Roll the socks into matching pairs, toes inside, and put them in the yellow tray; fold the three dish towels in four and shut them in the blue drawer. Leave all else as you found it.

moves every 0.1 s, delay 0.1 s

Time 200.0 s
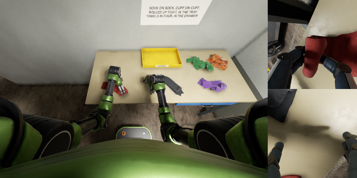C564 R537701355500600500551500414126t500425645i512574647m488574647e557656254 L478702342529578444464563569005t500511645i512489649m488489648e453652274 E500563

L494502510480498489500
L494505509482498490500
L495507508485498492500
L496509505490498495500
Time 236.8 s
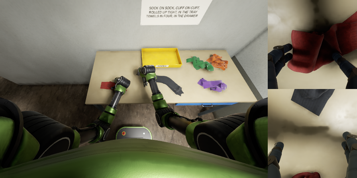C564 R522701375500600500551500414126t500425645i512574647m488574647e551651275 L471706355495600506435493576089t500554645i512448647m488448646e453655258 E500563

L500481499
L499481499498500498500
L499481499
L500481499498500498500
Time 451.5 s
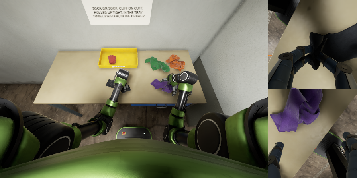C563 R568677343500600500561500421126t500425645i512574647m488574646e556656254 L479699353516596478445528579002t500513645i512493648m488494647e452653270 E500563

L491500508489486489500
L491500508489486489500
L490501508489486488500
L490501508489485488500
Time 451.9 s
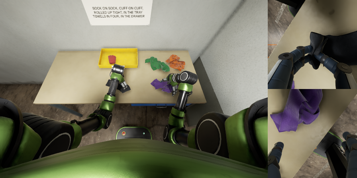C563 R568677343500600500561500421126t500425645i512574647m488574646e556656253 L477699355531590470438544565002t500513645i512493648m488494647e451651277 E500563

L489502508489485488500
L489502508489485488500
L489502507490486488500
L489503507491485488500
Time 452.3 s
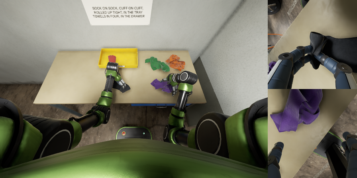C563 R568677343500600500561500421126t500425645i512574647m488574646e556656253 L474699358548581465436559549002t500512645i512493648m488494647e448649282 E500563

L489503507493485487500
L488505506493484487500
L487506506494484487500
L487508506494485487500
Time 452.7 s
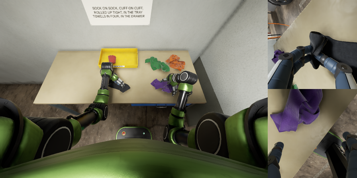C563 R568677343500600500561500421126t500425645i512574647m488574646e556656253 L471700360563570467438571533002t500512644i512493648m488493647e445648286 E500563

L487508505495486488500
L489508504496487489500
L491506503496489491500
L494504502
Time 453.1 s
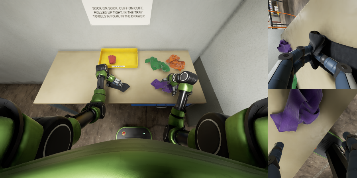C563 R568677343500600500561500421126t500425645i512574647m488574646e556656253 L468703362576559474444581520001t500512644i512493648m488493647e441647287 E500563

L497502501499496497500
hold
L500500499500499499500
hold
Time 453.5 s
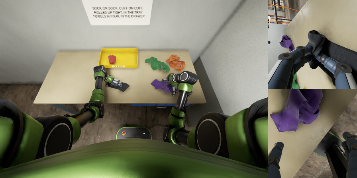C563 R568677343500600500561500421126t500425645i512574647m488574646e556656253 L466704363581555478447584514001t500512644i512493648m488493647e440647287 E500563

hold
hold
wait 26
L500499499502501507500t500478489
L500499499503501513500t500486493i500512493m500511493
